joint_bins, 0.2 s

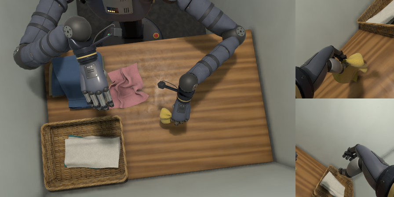R joints 99 16 -50 105 46 -99 53, 537 7 482, 47 14 -87, 83 25 50, 40, tips 15 19 124, 21 74 126, 4 74 126, -12 75 122, -27 76 109. L joints 67 59 -59 111 55 -70 41, 582 259 167, 11 -1 -99, -98 14 -11, 1, tips 17 -46 122, 22 -62 126, 4 -61 126, -12 -55 122, -28 -56 109. Torso joints 641. Base. Camera 604 134 1169, -10 0 -100, -2 100 0

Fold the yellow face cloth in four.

128 128 128 128 128 128 128 106 128 128 128 128 128 128 128 128 128 128 128 128 128 128 128 121 137 128 140 125 132 134 0 128 128 128 128 128 128 128 128 128 128 128 128 128 128 128 128 128 128 128
